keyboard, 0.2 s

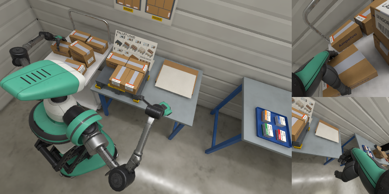R 161 796 370, -1 100 0, 70 0 71, 30, tips 15 24 125, 21 70 125, 4 70 125, -12 70 122, -28 72 109. L -695 1085 1173, 1 100 1, -27 1 -96, 96, tips 15 15 121, 21 -112 120, 4 -111 123, -13 -111 119, -28 -105 102. Base. Camera 1160, 9 85 51, 99 -11 0

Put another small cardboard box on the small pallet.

L> r12 s1 index -1 1 0 ring 0 1 0
